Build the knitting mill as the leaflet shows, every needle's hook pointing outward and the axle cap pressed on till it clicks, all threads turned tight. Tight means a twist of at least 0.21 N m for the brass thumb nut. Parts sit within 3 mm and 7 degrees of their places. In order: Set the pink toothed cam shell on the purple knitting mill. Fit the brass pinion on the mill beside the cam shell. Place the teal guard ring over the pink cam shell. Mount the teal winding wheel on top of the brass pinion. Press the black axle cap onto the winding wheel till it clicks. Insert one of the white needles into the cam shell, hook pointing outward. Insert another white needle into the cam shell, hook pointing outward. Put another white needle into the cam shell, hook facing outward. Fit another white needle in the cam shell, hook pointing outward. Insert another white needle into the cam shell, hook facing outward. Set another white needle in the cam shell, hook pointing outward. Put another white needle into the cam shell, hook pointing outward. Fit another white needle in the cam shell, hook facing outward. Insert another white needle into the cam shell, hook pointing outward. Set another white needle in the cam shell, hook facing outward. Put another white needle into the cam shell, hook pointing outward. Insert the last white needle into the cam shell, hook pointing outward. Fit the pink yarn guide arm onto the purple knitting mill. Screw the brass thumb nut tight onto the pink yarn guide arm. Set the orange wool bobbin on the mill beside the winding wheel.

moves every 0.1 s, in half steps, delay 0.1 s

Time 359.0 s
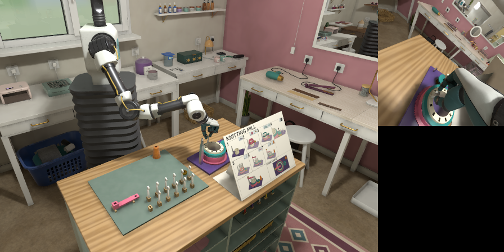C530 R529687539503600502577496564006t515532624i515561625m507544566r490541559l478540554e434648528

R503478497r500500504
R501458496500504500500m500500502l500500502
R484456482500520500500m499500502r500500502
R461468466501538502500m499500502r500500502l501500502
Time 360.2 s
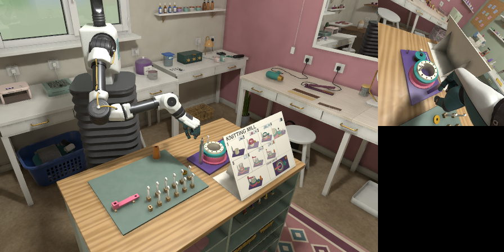C530 R506677519503600500599497486006t515532624i516562625m506544574r490540566l479539559e405637502

R461508446501558502500
R463508445501556502500
R465508444501556502500
R466508442501558502500
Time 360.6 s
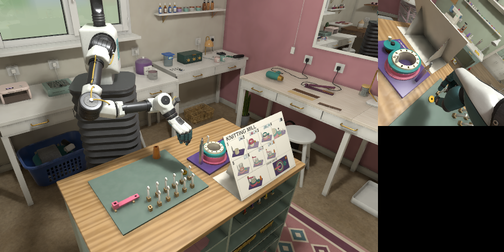C530 R496678507502600499584498446006t515532624i516562625m506544574r490540566l479539559e399626494

R470508442501558502500
R472510442501558502500
R473512439501558502500
R475512439501556502500
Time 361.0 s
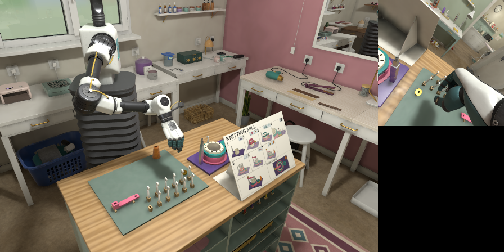C530 R488679495501600500554499416006t515532624i516562625m506544574r490540566l479539559e400615489

R477512438501556502500
R479512437501558502500
R483512436501558502500
R485514435501556502500
